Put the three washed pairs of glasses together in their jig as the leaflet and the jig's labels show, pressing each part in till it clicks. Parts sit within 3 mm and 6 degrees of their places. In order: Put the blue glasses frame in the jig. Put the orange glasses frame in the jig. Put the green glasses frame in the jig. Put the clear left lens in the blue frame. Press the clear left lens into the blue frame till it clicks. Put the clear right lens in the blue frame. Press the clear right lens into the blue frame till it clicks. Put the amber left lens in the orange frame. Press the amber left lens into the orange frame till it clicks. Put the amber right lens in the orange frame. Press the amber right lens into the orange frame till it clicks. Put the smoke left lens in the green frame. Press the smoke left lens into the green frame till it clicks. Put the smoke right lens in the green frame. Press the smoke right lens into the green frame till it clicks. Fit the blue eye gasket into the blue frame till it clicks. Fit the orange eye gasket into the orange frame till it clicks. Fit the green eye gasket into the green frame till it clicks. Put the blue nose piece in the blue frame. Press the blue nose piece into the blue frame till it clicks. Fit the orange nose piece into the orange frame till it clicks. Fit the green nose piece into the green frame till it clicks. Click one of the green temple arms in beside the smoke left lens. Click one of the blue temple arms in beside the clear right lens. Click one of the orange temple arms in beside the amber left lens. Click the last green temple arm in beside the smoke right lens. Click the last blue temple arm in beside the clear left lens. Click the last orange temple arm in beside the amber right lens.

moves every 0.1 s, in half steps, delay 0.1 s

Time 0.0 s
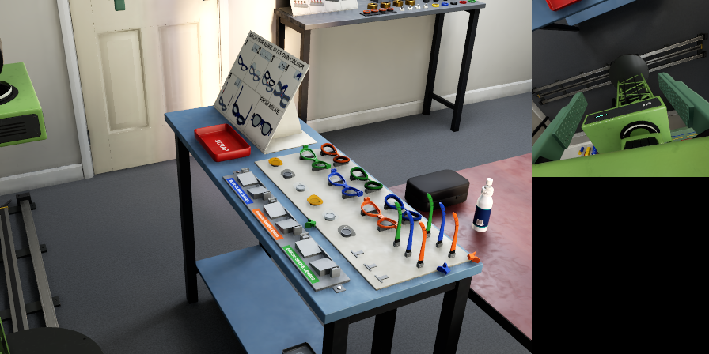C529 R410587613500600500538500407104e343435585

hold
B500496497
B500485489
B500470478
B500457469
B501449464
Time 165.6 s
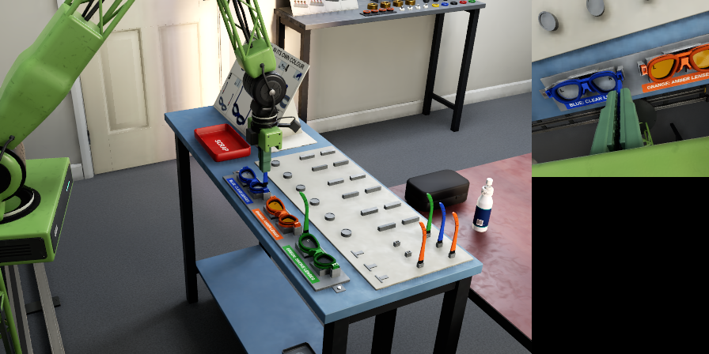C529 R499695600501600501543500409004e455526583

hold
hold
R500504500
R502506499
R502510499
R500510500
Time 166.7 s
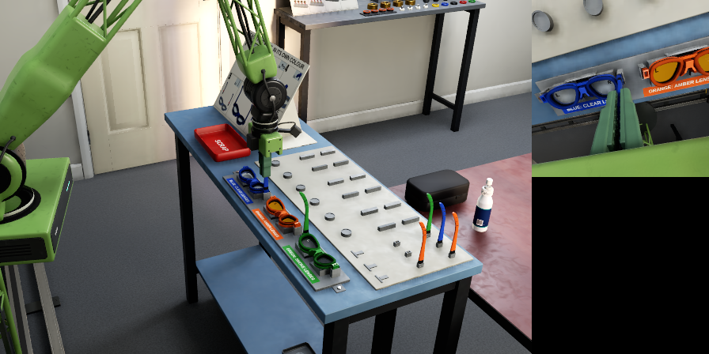C529 R499699600501600501543500409004e458528584

hold
R500500500
hold
hold
hold
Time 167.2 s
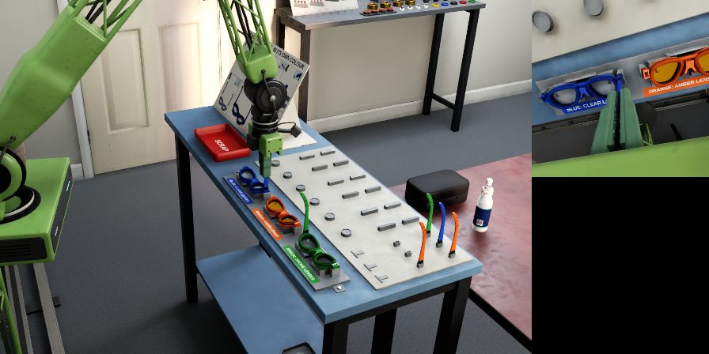C529 R499699600501600501543500409004e458528584

R500500500500500500516
hold
hold
hold
hold
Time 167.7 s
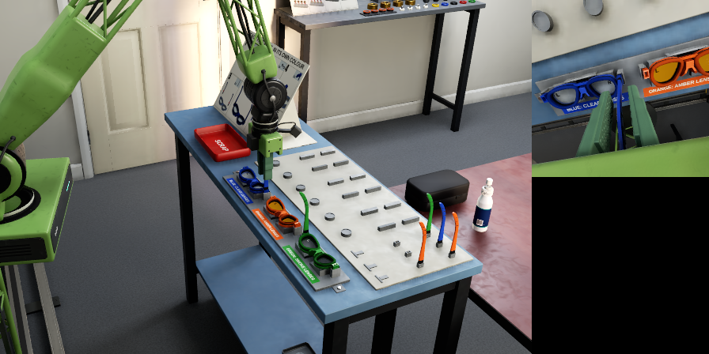C529 R499699600501600501543500409022e458528584

hold
R500486500
R500468500
R502446499
R510432503500500500505
R530424513
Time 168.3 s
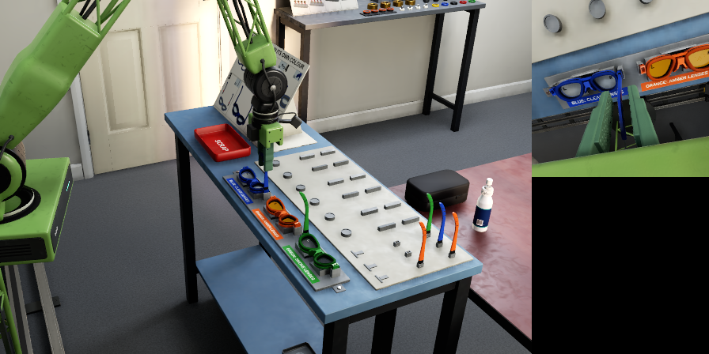C529 R500688600501600501543500409025e450522581

R555430523
R579458532
R594486531
R601506511
R602512488
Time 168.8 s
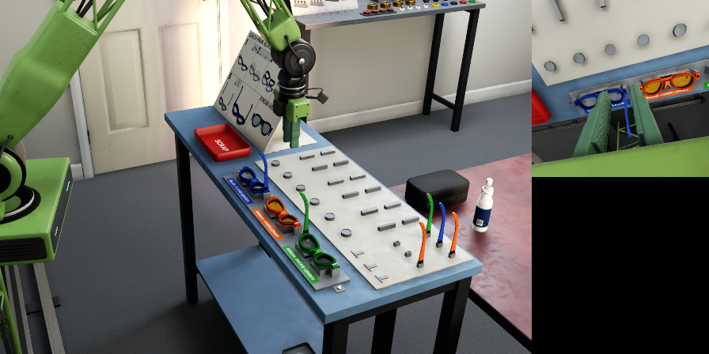C529 R521679606500600500543500410027e454524581

R596516464500500500503
R591518451500500500503
R586518438499502498495
R580518432
R577518428
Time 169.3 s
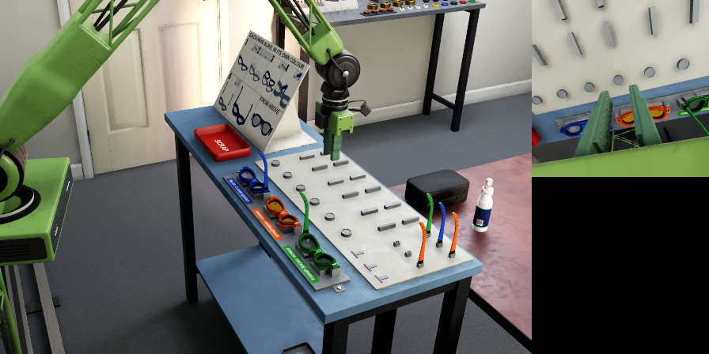C529 R545683592500600500542500409025e469535573

R573518425
R572518422
R569518420
R564518418
R559518416
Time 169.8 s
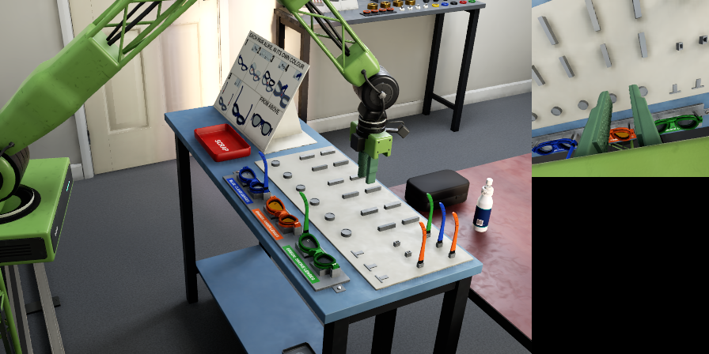C529 R565688571500600500542500409025e481545560

R553518409
R545518406
R533516401
R522514399
R506512396498500501500
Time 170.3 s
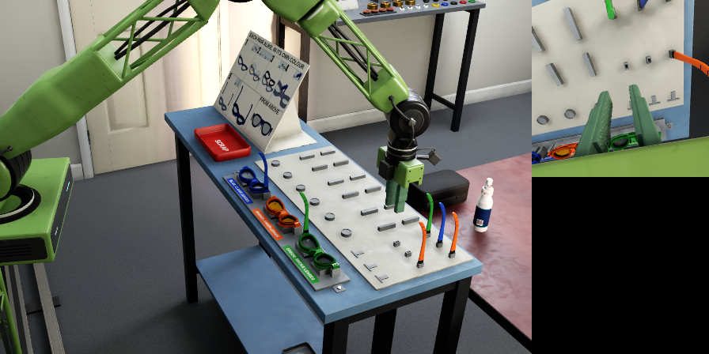C529 R575692545500600500542500409025e488553544

R495514400
R495518413
R502520427
R514520457
R522518484
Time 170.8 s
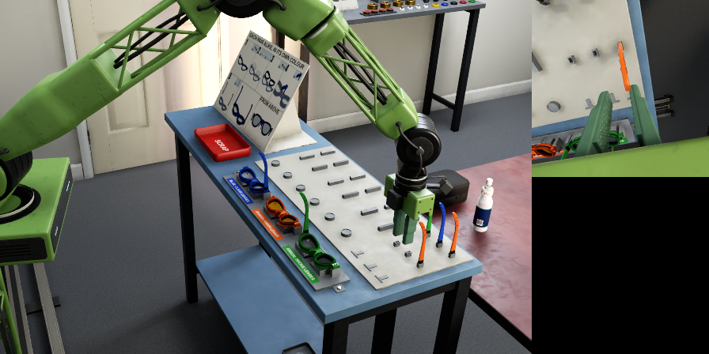C529 R576697524500600500542500409025e490557531

R519514500
R514510504
R510504505
R506504504
R503502501
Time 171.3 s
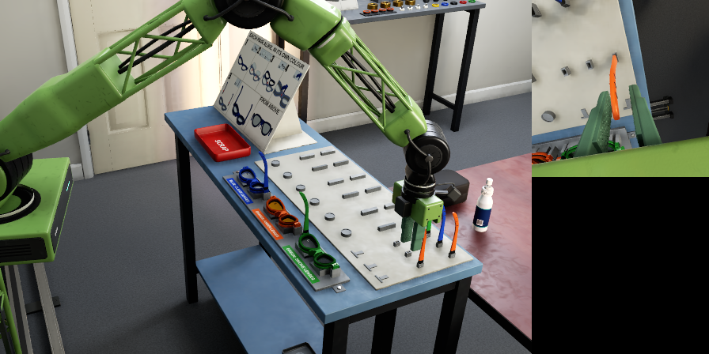C529 R580699525500600500542500409025e492560532

hold
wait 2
R513506506
R525514510
R532518512
R527516512
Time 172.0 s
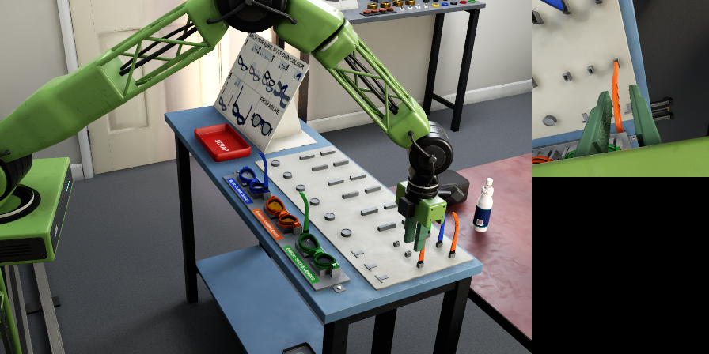C529 R582701526500600499542500409025e494563533

R520512510
R513508508
hold
hold
R500502500502500499475
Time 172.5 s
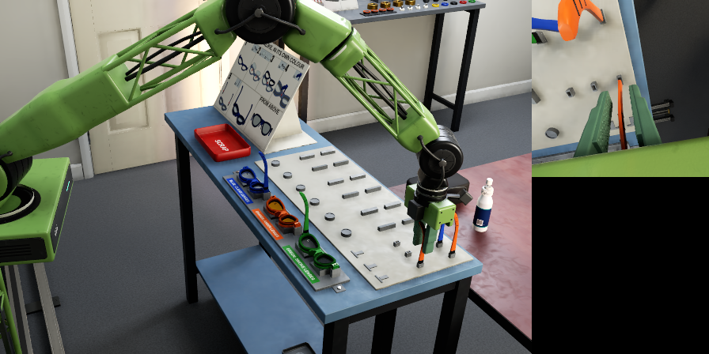C529 R587704528500600499542500409025e497567534

hold
hold
hold
hold
hold
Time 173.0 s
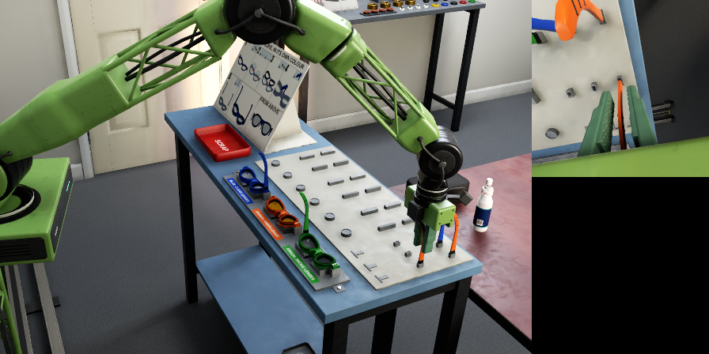C529 R587704528500600500542500409008e497568534

hold
hold
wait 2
R500482500
R495464504
R477454519
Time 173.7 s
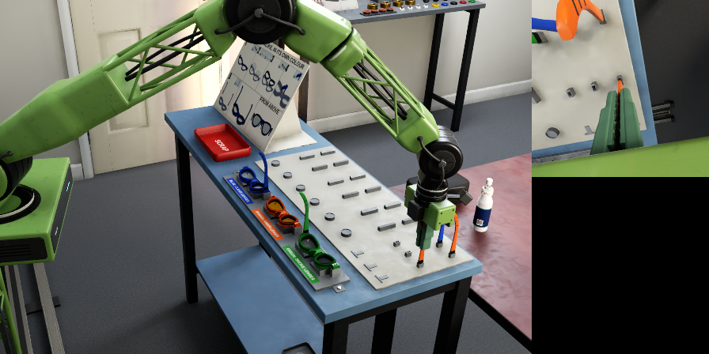C529 R587703528500600500542500409004e497567534

R456458537
R435464555
R423474565
R417484572
R415490572
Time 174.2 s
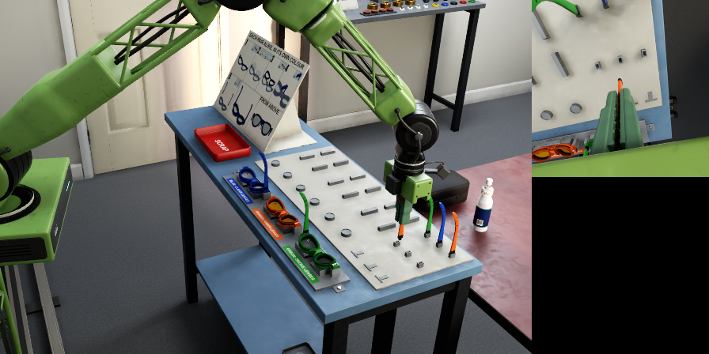C529 R572692541501600500542500409004e485549543

R415492570
R415494570
R415496572
R415498572
R415498570
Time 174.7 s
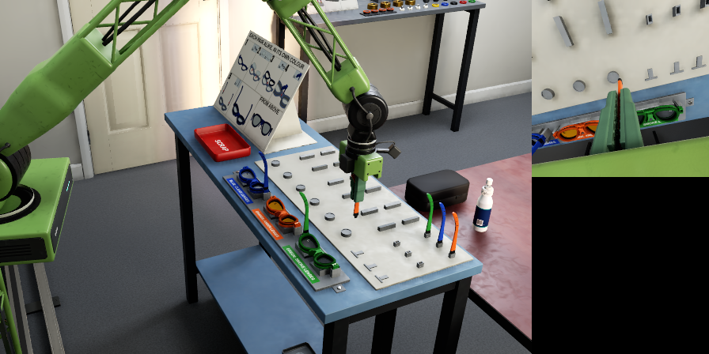C529 R551691558501600500542500409004e476539553

R413498571501498502500
R412500569
R412502569
R413502567
R412502563
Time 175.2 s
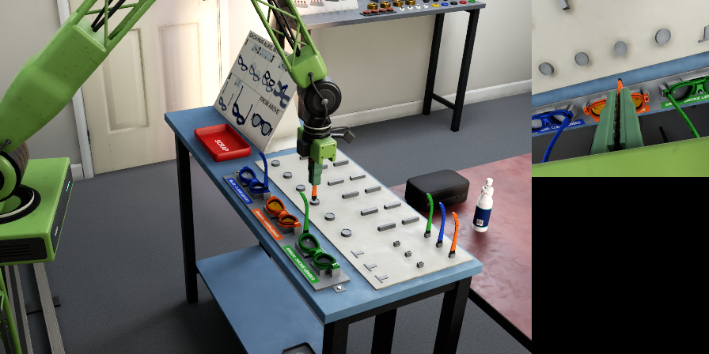C529 R525691579500600500543500410004e463529568

R417506553
R427506540
R445508524
R461510510
R479514501
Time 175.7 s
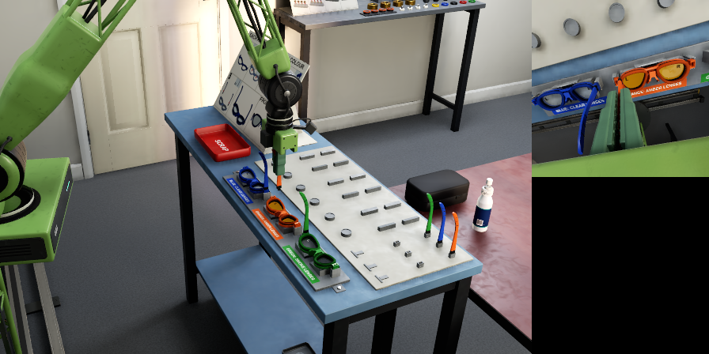C529 R507692590500600500543500409004e457525575

R494514500
R502512499500500500500
R502508499
hold
hold
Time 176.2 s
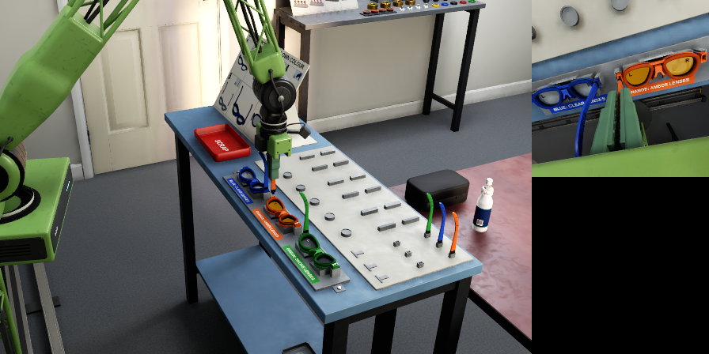C529 R504695590500600500542500409004e458527576

hold
R500500500
R500504500
R498506501
R500508500
R500510500
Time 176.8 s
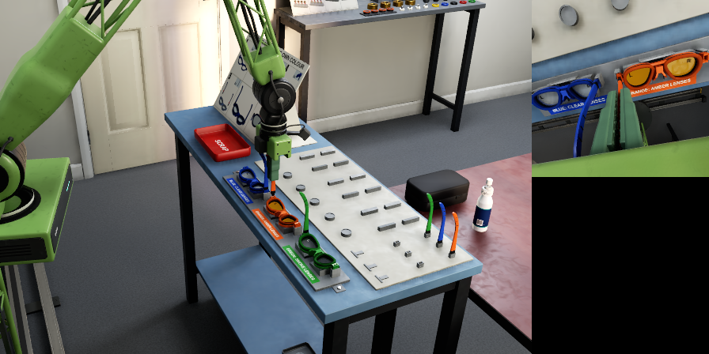C529 R504696590500600500543500409004e459527577

R500512500
R500512500
R500510500
R500508500
hold
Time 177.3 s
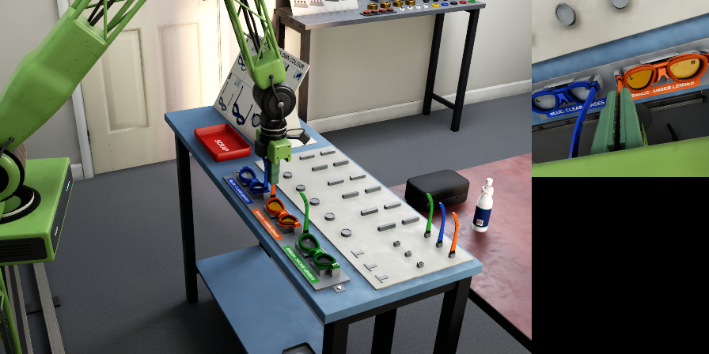C529 R504699590500600500543500409004e461529577

hold
R500500500
hold
hold
hold
R500500500500500500516
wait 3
